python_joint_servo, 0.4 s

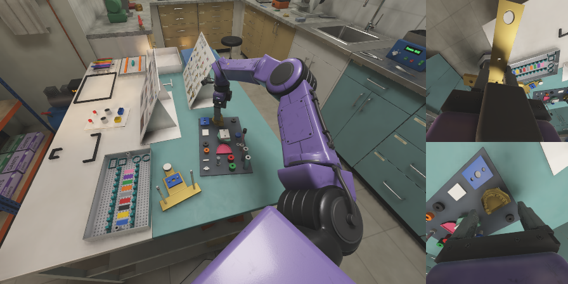R joints 120 42 23 57 113 82 -62, 589 -500 79, 0 0 -100, 51 -86 0, 87. L joints 155 -15 -28 83 54 -98 35, 521 319 316, 0 0 -100, 51 -86 0, 34. Torso joints 736. Base. Head -40 49. Camera 110 -50 600, 51 -42 -75, -64 -77 0
right.servo_j([2.090, 0.741, 0.396, 0.986, 1.972, 1.428, -1.088])
right.gripper.move(0.087)
left.servo_j([2.705, -0.259, -0.497, 1.444, 0.944, -1.709, 0.613])
left.gripper.move(0.034)
torso.move(0.736)
base.move(0.000, 0.000, 0.000)
head.move(-0.698, 0.850)

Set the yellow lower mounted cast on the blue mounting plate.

right.servo_j([1.983, 0.749, 0.435, 0.967, 1.992, 1.338, -1.064])
left.servo_j([2.707, -0.259, -0.497, 1.445, 0.944, -1.710, 0.614])
left.gripper.move(0.026)
head.move(-0.696, 0.850)
